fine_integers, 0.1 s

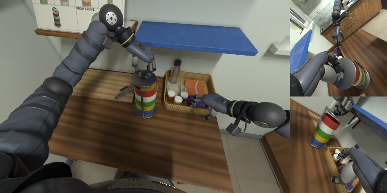R 427 -196 148, 18 17 -97, 72 65 24, 59, tips 15 10 125, 24 84 126, 7 84 126, -10 40 66, -21 39 60. L 494 70 272, -1 1 -100, 6 100 1, 15, tips 16 -32 124, 22 -63 125, 4 -62 125, -13 -57 122, -27 -59 109. Base. Head 8 52. Camera 125 10 597, 61 9 -79, 14 -99 0
42687,-19601,14758,12286,27671,3425,5915,1474,966,12486,2390,8375,12579,666,8387,12560,-972,4045,6643,-2091,3914,5959,49435,7011,27178,-893,-31341,-124,1531,1602,-3218,12414,2161,-6260,12545,429,-6237,12516,-1259,-5698,12173,-2720,-5920,10922,0,0,0,1403,9079

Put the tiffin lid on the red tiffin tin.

42680,-19584,14763,12284,27671,3425,5911,1480,968,12487,2386,8380,12572,662,8380,12555,-978,4021,6658,-2126,3960,5875,49365,6177,26764,-893,-31342,-99,61,1819,-5021,11808,2070,-5175,12232,472,-5573,12244,-1260,-5691,12175,-2713,-5917,10924,1,0,-1,1423,9080
